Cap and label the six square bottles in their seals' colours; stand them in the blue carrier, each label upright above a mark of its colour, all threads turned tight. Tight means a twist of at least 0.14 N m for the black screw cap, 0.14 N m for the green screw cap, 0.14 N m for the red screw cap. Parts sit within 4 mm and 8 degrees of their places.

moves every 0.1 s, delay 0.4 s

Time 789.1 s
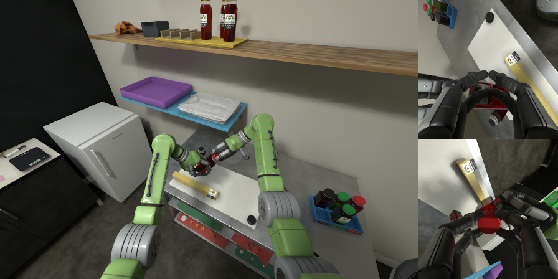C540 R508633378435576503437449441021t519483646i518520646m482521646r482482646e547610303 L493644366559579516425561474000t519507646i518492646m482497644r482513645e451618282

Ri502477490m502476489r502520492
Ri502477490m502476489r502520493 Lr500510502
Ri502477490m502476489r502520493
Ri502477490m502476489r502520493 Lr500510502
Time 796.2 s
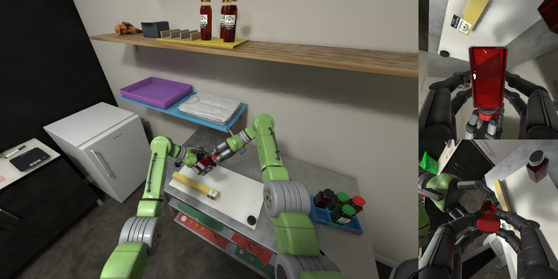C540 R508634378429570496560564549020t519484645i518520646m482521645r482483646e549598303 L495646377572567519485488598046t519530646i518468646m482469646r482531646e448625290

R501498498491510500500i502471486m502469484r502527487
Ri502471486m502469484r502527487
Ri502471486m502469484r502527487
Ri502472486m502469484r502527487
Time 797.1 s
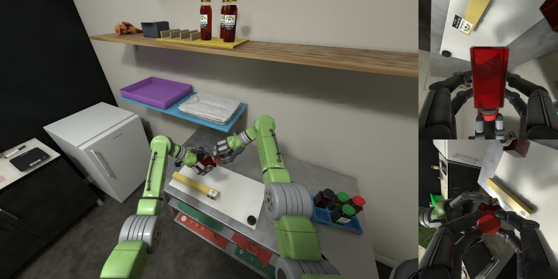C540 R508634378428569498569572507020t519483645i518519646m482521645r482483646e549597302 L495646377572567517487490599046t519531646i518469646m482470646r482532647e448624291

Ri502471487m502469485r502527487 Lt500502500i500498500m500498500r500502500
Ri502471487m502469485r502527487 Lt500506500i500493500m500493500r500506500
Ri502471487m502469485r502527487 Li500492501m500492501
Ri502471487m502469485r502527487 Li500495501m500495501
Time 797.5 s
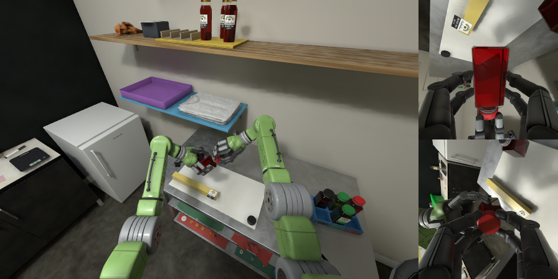C540 R508634378428570498569572506020t519484645i518520646m482520645r482483646e549597302 L495646377572567518486489598051t519534647i518467646m482468646r482534647e448624290

Ri502471487m502469485r502527487 Lr500501500
Ri502471487m502469485r502527487 L497497498
Ri502471487m502469485r502527487 L491491496
Ri502471487m502469485r502527487 L482485493498498499500
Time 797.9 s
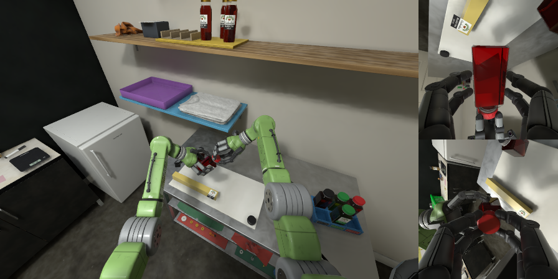C540 R508634378428570498570572505020t519484645i518520646m482520645r482483646e549597302 L495646377572567519485488598061t519539647i518462646m482462646r482539647e448624290

Ri502471487m502469485r502527487 L473481489494494496500
R503498497i502471487m502469485r502527487e500498502 L467484485487486491500e485506491
R511498495501501499500i502471487m502469485r502527487e504503497 L465492482478476484500
R522498492501502497500i502471487m502469485r502527487e507505494 L466502480469469478500e490507487
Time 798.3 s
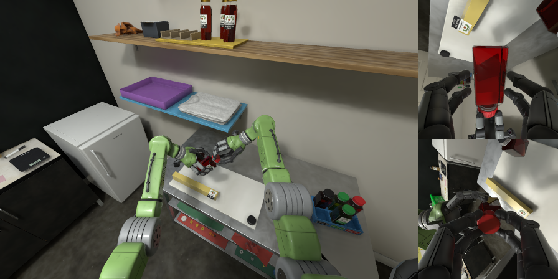C540 R508634378428570498570572505020t519484645i518520646m482520645r482483646e549597301 L494644376572567519485488598064t519540646i518460647m482460647r482540647e448624290

R534496488500503496500i502471487m502469485r502527487 L467506478464466473500e486514470
R542497485500504496500t498520491i502471487m502469485r502527487 L468509477462466471500
R548498483500505495500i503471487m502469485r503527487 L468510477461468470500
R550497483500505494500i503471487m502469485r503527487 L469509478460471469500
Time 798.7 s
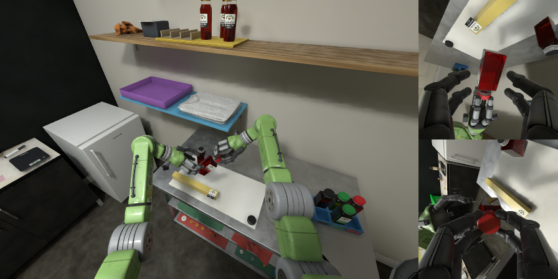C540 R511634377429571499571571505020t519484645i518520646m482520645r482483646e551598299 L480639370577559524460515590064t519540646i518460647m482460647r482540647e441627281

R551497483500504494500i503471487m502469485r503527487 L469510478460473467500
R550498483500504494500i503471487m502469485r503527487 L470510480462475468500
R550498483499504494500i503471487m502469485r503528487e515498490 L473509482466479471500e500504486
R551497483499504494500i503471487m502469485r503528487 L479506485473485476500
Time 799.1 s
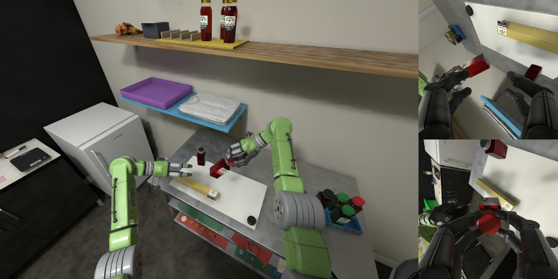C540 R526634372434575503575566501020t519484645i518520646m482520645r482483646e555599295 L468642363583544533445568548064t519540646i518460647m482460647r482540647e438633270

R551497484499504494500i503471487m502469485r503528487 L487504490482490483500
R551498483499504493500i503471487m503469485r503528487 L494502494490495491500
R551498483499504493500i503471487m503469485r503528487 L497500497496498497500
R551497483499504493500i503471487m503470485r503528487
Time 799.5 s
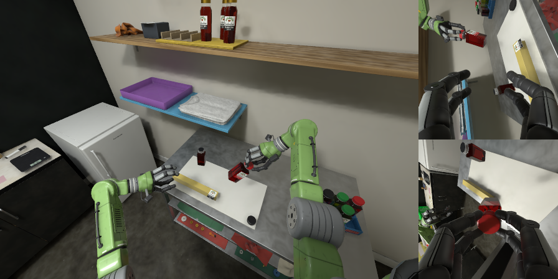C540 R550633365442581508581558495020t519484646i518520646m482520645r482483646e563597288 L454646355585526546482596480064t519540646i518460647m482460647r482540647e437636258

R550497483499504493500i503471487m503470485r503528487e516496497
R550497483499503493500i503471487m503470485r503528487e510501499 Le499497502
R550497483499503493500i503471487m503470485r503528487e517495499 Le500497501
R550496483498504494500i503471487m503469485r503528487e518493500
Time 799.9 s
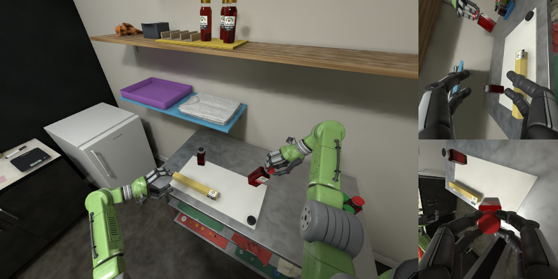C540 R569633359449586510585551490020t519484646i518520646m482520645r482483646e567595285 L451647353584522549495594466064t519540646i518460647m482460647r482540647e437636256

R550497483498504494500i503471487m503470485r503528487e519495501 L500501499
R550497483498503493500i503471487m503470485r503528487e519496501
R550496484498503492500i503471487m503470485r503528487e519496501 Le499498501
R550496483498504492500i503471487m503470485r503528487e520496501
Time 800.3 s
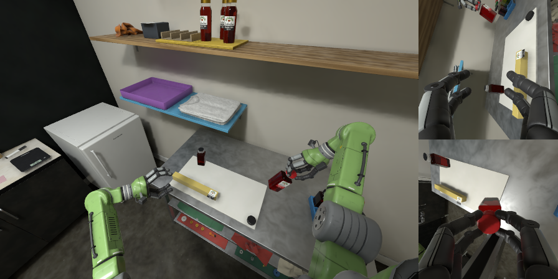C540 R590633353459590511589543485020t519484646i518520646m482520645r482483646e574594283 L451647353584522549495594467064t519540646i518460647m482460647r482540647e437635256

R549496483498504493500i503471487m503470485r503528487
R549497483498503493500i503471487m503470485r503528487
R549496484498503493500i503471487m503470485r503528487
R549496484498503493500i503471487m503470485r503528487
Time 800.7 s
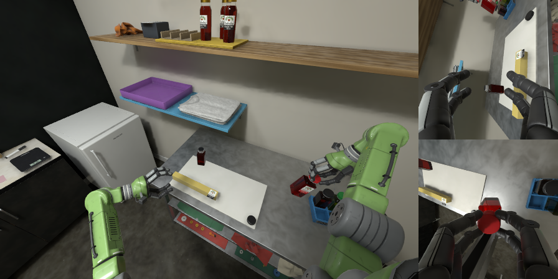C540 R611632346467594510592534479020t519484646i518520646m482520645r482483646e582591283 L451646354584522549495594467064t519540646i518460647m482460647r482540647e437635256

R549497484497503492500i503471486m503470485r503528486e523494502
R549497484497503492500i503471486m503470485r503528486
R549497484497503492500i503471487m503470485r503528487
R548501484498503493500i503471487m503470485r503528487
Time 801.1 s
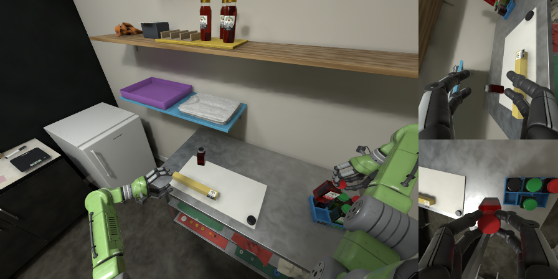C540 R635631339478597508593524473020t519484646i518520646m482520645r482483646e594588284 L451646353584522549495594466064t519540646i518460647m482460647r482540647e437635256

R545507485498503493500i503471487m503470485r503528487e522500501 Le500499501
R537518488498503494500i503471486m503470485r503528486e517506501 Le500498501
R526532492498502495500i503471486m503470485r503528486
R514544495499501496500i503471486m503470485r503528486
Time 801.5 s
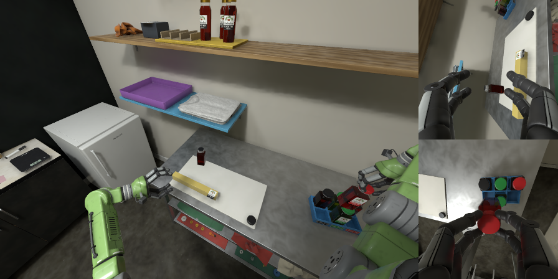C540 R654631333486599504594515469020t519484646i518520646m482520645r482483646e602586285 L451646353584522549495594466064t519540646i518460647m482460647r482540647e437635256

R504548498i503471487m503470485r503528487
R499544499i503471486m503470485r503528486
R498534500i503471486m503470485r503528486
R498521500i503471486m503470485r503528486
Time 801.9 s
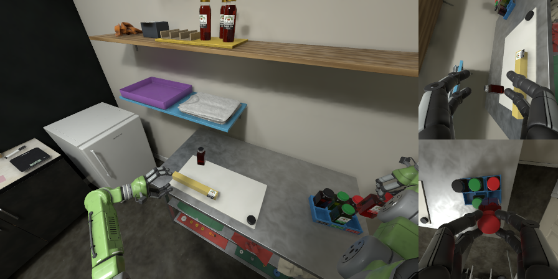C540 R670638328492600501593508465020t519484646i518520646m482520645r482483646e610587285 L451646354584522549495594466064t519540646i518460647m482460647r482540647e437634257

R498509500i503471486m503470485r503528486
Ri503471486m503470485r503528486
Ri503471486m503470485r503528486
Ri503471486m503470485r503528486
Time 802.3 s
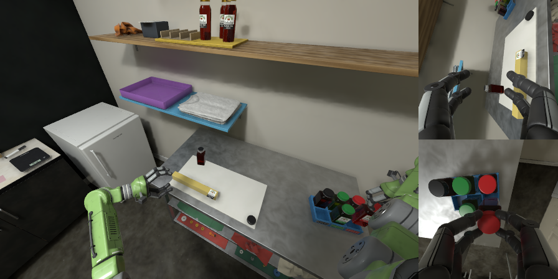C540 R671658328494600501593506465020t519484646i518520646m482520645r482483646e610596285 L451646353584522549495594466064t519540646i518460647m482460647r482540647e437634256

Ri503471486m503470485r503528486
Ri503471486m503470485r503528486
R498497499i503471486m503470485r503528486 L498499499
R497496498i503471486m503470485r503528486
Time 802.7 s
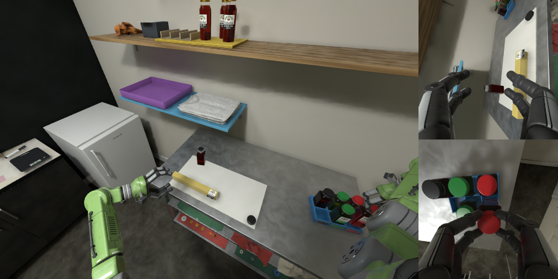C540 R671659328495600501593505465020t519484646i518520646m482520645r482483646e610597285 L451646354584522549495594466064t519540646i518460647m482460647r482540647e437634256

Ri503471486m503470485r503528486
Ri503471486m503470485r503528486 L498500499
R499498499i503471486m503470485r503528486
Ri503471486m503470485r503528486 Lt500498500i500502500m500502500r500498500
R499501500500497500500i503471486m503470485r503528486 L499499499t500492500i500508500m500508500r500492500
R499504501501494500500i503471486m503470485r503528486 Lt500488500i500512500m500512500r500488500
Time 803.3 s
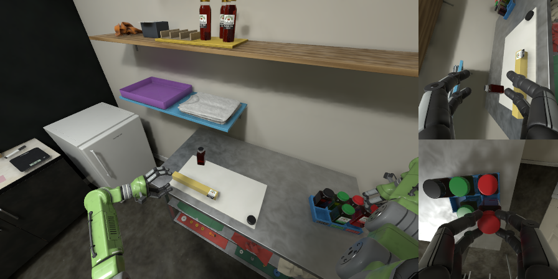C540 R671659328495600501593505465020t519484646i518520646m482520645r482483646e609598284 L451646354584522549495594466064t519540646i518460647m482460647r482540647e437634257

R499508501501495500500i503471486m503470485r503528486 Lt500488500i500512500m500512500r500488500
R499510500501497500500i503471486m503470485r503528486 Lt500488500i500512500m500512500r500488500
R499511499i503471486m503470485r503528486 Lt500488500i500513500m500513500r500487500
R499510499i503471486m503470485r503528486 Lt500498500i500504499m500504499r500496499
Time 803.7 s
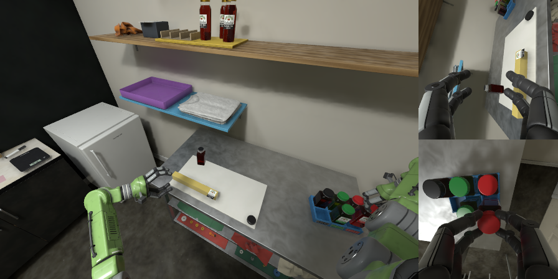C540 R671659328494600501594505466020t519484646i518520646m482520645r482483646e610597285 L451646354584522549495594466059t519537647i518462647m482462647r482538647e437634257

R499511498i503471486m503470485r503528486 Lt500491497i500514495m500514495r500486495
R499511498i503471486m503470485r503528486 Lt500496500i500504500m500504500r500496500
R499509499i503471486m503470485r503528486 Lt500494498i500508498m500508498r500492498
R498507499i503471486m503470485r503528486 Lt500502501i500497502m500496502r500503502
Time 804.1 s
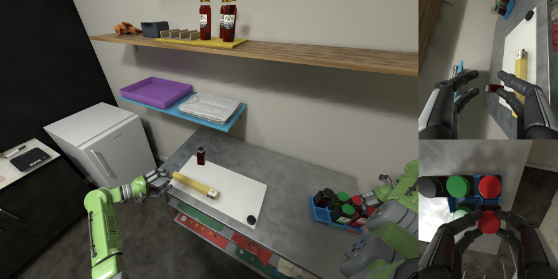C540 R671664329494600501596506471020t519484646i518520646m482520645r482483646e610598285 L451646354584522549495594466028t519521647i518477647m482477647r482523647e437634257

R498504499i503471486m503470485r503528486 Lt500498500i500503500m500503500r500497500
Ri503471486m503470485r503528486 Lt500491497i500512495m500512495r500488495
Ri503471486m503470485r503528486 Lt500501500i500500501m500500501r500500501
Ri503471486m503470485r503528486 Lt500503502i500495502m500495502r500505502
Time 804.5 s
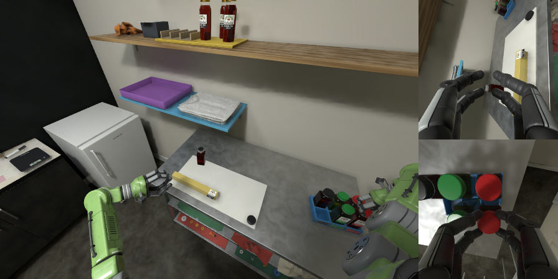C540 R671670329494600501596506471020t519484646i518520646m482520645r482483646e611598285 L451646354584522549495594466013t519515645i518486645m482486645r482514645e437634257

Ri503471486m503470485r503528486
Ri503471486m503470485r503528486
Rt499517493i503476490m503475489r503523490
Rt499507498i501491497m501490497r501509497
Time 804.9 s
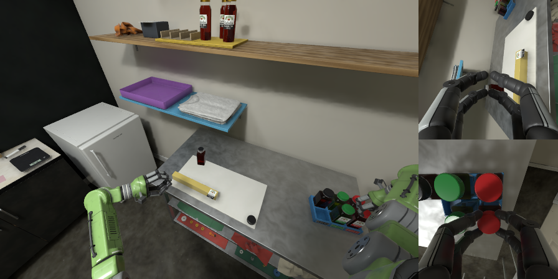C540 R671671329494600502596506471020t519484646i518520646m482520645r482483646e611598286 L451646354584522549495594466006t519512645i518490644m482490644r482510644e437634257

Rt500499500i500501500m500501500r500499500
Rt500499500m500501500
Rt500498500i500501500m500501500r500499500
Rt500498500i500502500m500501500r500498500
Rt500495500i500504500m500504500r500495500
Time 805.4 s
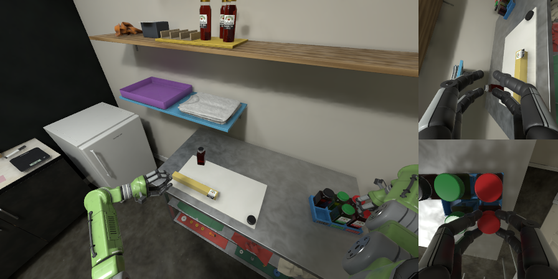C540 R671671329494600502596506471023t519482646i518521646m482522646r482481646e611598286 L451646354584522549495594466015t519515647i518485646m482485646r482515646e437634257

Rt499494500i500505500m500506500r500494500
Rt499494500m500506500r500495500
Rt499497500i500501500m500503500
Rm500499500r500499500
R498493498m500497500
R499485498
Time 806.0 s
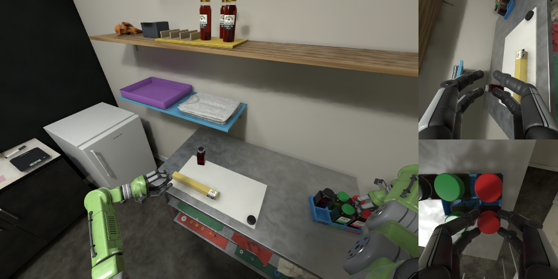C540 R671671329494600502596506471033t519477646i518525646m482526646r482476646e611598286 L451646354584522549495594466015t519515647i518485646m482485646r482515646e437634257

R499476499
R498471499
R498474499
R498482498
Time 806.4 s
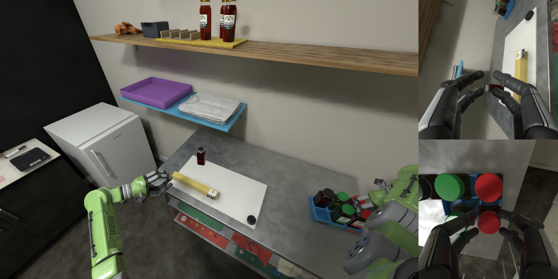C540 R671670329494600502596506471037t518474646i518527646m482527646r482474646e611598285 L451646354584522549495594466015t519515647i518485646m482485646r482515646e437634257

R498490498
hold
hold
hold
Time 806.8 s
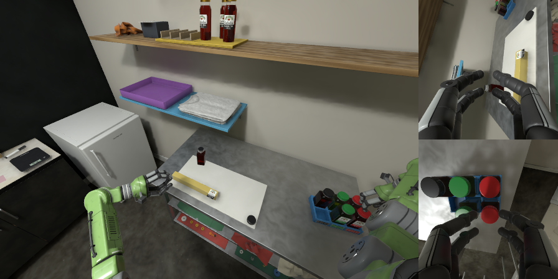C540 R671660329495600502596506471037t518474646i518526646m482526646r482474646e610597285 L451646354584522549495594466015t519515647i518485646m482485646r482515646e437634257

B503500500
B512500500
B525499500
B536499500
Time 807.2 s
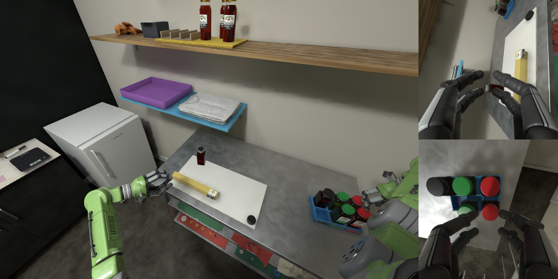C540 R671658329494600502596506471037t518474646i518526646m482526646r482474646e610596285 L451646354584522549495594466015t519515647i518485646m482485646r482515646e437634257

B541499501
B540499501
B533498501
B520499500
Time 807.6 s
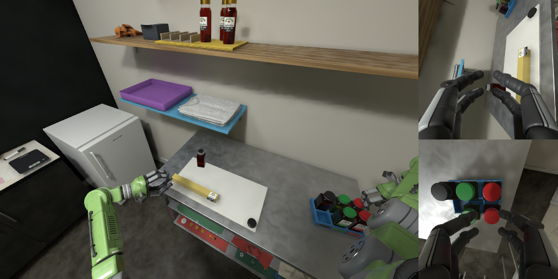C539 R671657330494600502596506471037t518474646i518526646m482526646r482474646e610596286 L451645355584522549495594467015t519515647i518485646m482485646r482515646e437634258

hold
L499495491501500499500
hold
hold
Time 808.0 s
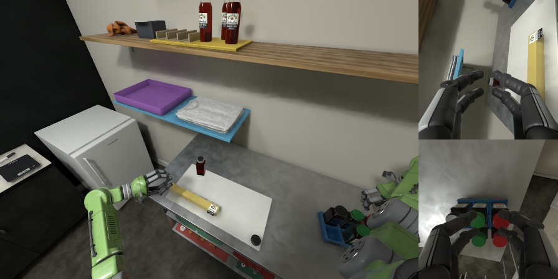C540 R671659327494600501596506471037t518474646i518526646m482526646r482474646e610595281 L451647352584523549495594466015t519515647i518485646m482485646r482515646e437634252

L499503505
hold
hold
hold
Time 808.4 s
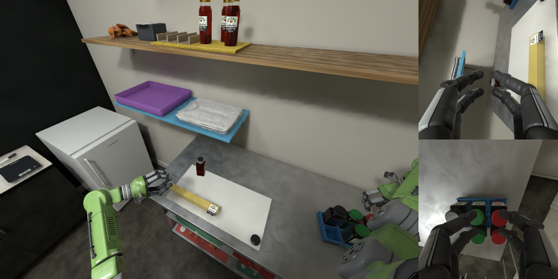C540 R671658329494600502596506471037t518474646i518526646m482526646r482474646e610596287 L451645354585521549495594467015t519515647i518485646m482485646r482515646e437634258

hold
hold
R489499502501495498500t500497500i500503500m500504500r500497500
R476502508503490497500t500491500i500509500m500509500r500491500
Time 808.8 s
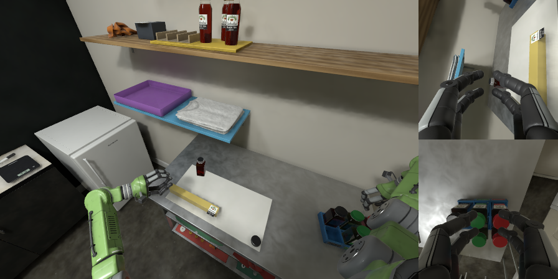C540 R671658328494600501596506471037t518474646i518526646m482526646r482474646e610596284 L451646353585522549495594466015t519515647i518485646m482485646r482515646e437634256

R460504513504483494500t500486500i500514500m500514500r500486500
R448504515505477492500t500484500i500517500m500517500r500483500
R439504516506473491500i500512500r500488500
R435505517506471490500m500507500
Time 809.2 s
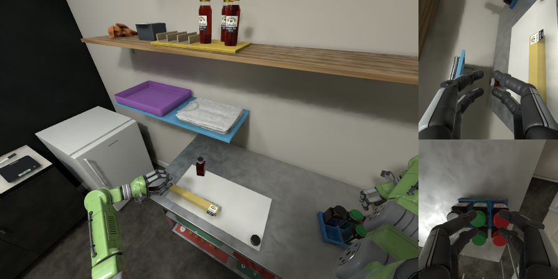C540 R667658331496600503597504478044t518470646i518529646m482529646r482471647e606601285 L450646354585522549495594467015t519515647i518485646m482485646r482515646e436634257

R435505517505470490500e452539487 Le500499501
R436506518505471489500
R436507519505471489500
R436507520504471489500
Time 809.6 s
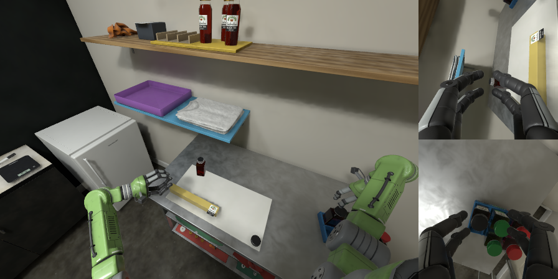C540 R645660337508599512599491514075t518455646i518545646m482545646r482455647e586620279 L451646354585522549495594466015t519515647i518485646m482485646r482515646e437634257

R436506519503471488500
R436506519504471487500
R436506518504472486500
R437506518503472486500
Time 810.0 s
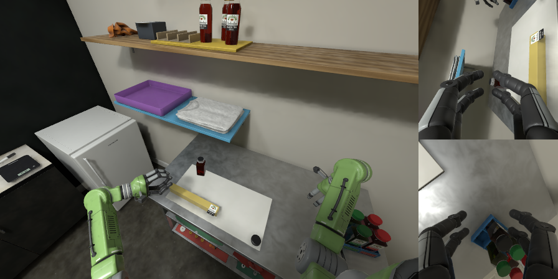C540 R622662345516596522585475547076t518454646i518546646m482546646r482454647e571630275 L451645354585522549495594467015t519515647i518485646m482485646r482515646e437633257

R437506518503472486500
R438506518503472485500
R438507518503473484500
R438506518503474484500
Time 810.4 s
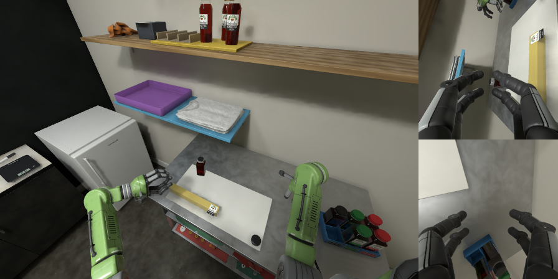C540 R596664354524591535553458574076t518454646i518546646m482546646r482454647e557638267 L451645354585522549495594466015t519515647i518485646m482485646r482515646e437633257

R438506518503474484500
R438506518503474483500
R438507518502474482500
R439506518502474481500
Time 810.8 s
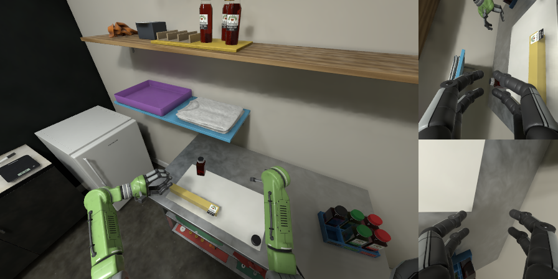C540 R570667362528583548509448585076t518454646i518546646m482546646r482454647e548642261 L451645354585522549495594466015t519515647i518485646m482485646r482515646e437633257

R439506518503475481500
R439506518503475481500
R438506519503476481500
R439506519503476480500
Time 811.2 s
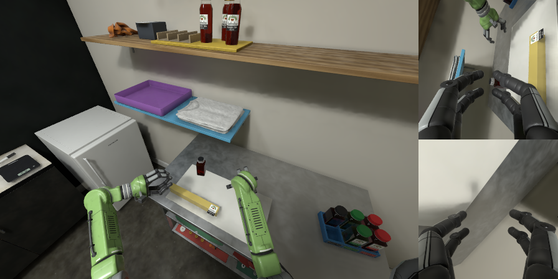C540 R544669371528575560465450579076t518454646i518546646m482546646r482454647e543644260 L451645354585522549495594466015t519515647i518485646m482485646r482515646e437633257

R439506519503477479500
R440506518503477479500
R442506517504478480500
R447506516504480481500
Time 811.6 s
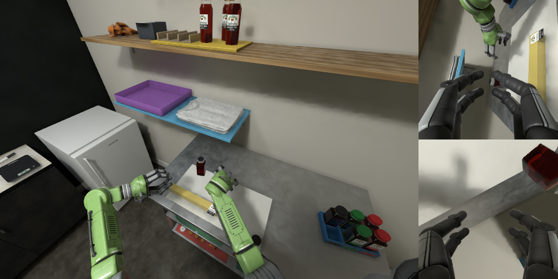C540 R518672379525564572427463558076t518454646i518546646m482546646r482454647e537644264 L451645354585522549495594466015t519515647i518485646m482485646r482515646e438633257

R459504513503485485500
R472502509502490490500
R487501504501494495500
hold
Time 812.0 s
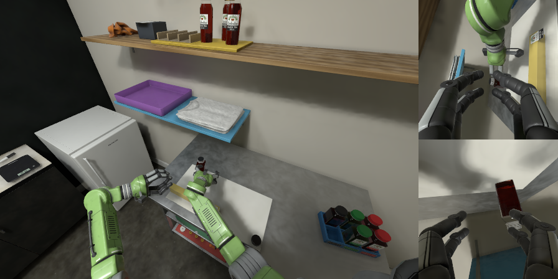C540 R493675387519554582405488530076t518454646i518546646m482546646r482454647e527641271 L451645354585522549495594466015t519515647i518485646m482485646r482515646e438633257

hold
hold
hold
hold
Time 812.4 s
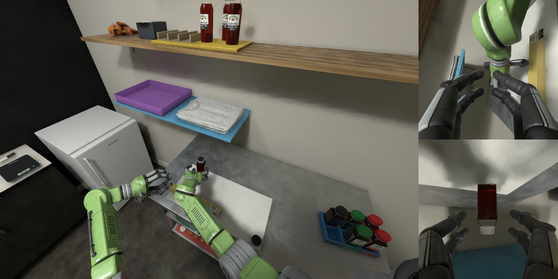C540 R482675390515550586401501517076t518454646i518546646m482546646r482454647e520638276 L451645354585521549495594466015t519515647i518485646m482485646r482515646e438633257

R502499500
R503500501
R503500500
hold
hold
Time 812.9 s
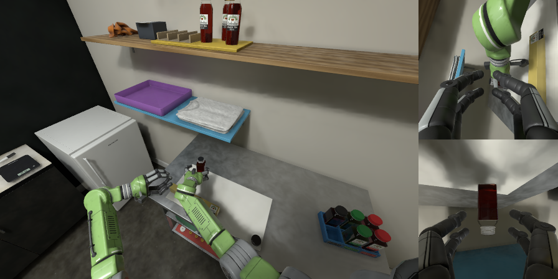C540 R482676391514550586401500517076t518454646i518546646m482546646r482454647e521638276 L451645354585521549495594466015t519515647i518485646m482485646r482515646e438633257

hold
R502503506
R504507513
R505510518
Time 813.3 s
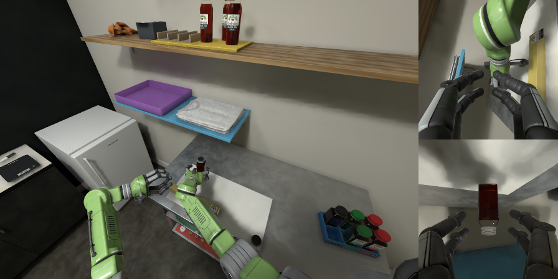C540 R483676391514550586401500517076t518454646i518546646m482546646r482454647e521638276 L451645354585521549495594466015t519515647i518485646m482485646r482515646e438633257

R505511520
R504511519
R504509517499500501500
R504508515
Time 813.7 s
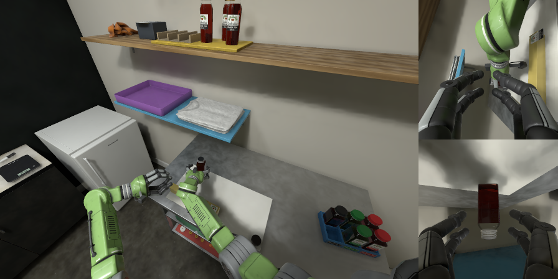C540 R483678395515550586401500517076t518454646i518546646m482546646r482454647e520637278 L451645354585521549495594467015t519515647i518485646m482485646r482515646e438633257

R504507512
R502504506500500500500
hold
hold
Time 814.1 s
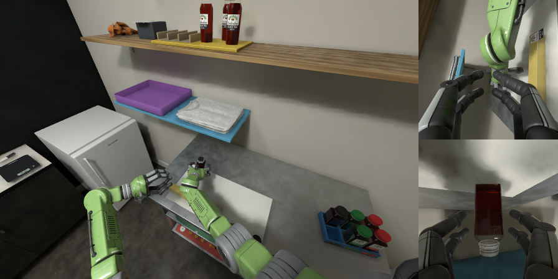C540 R485682403515550585401500517076t518454646i518546646m482546646r482454647e517632286 L451645354585522549495594466015t519515647i518485646m482485646r482515646e438633257

hold
hold
hold
Rt500506500i500495500m500494500r500505500
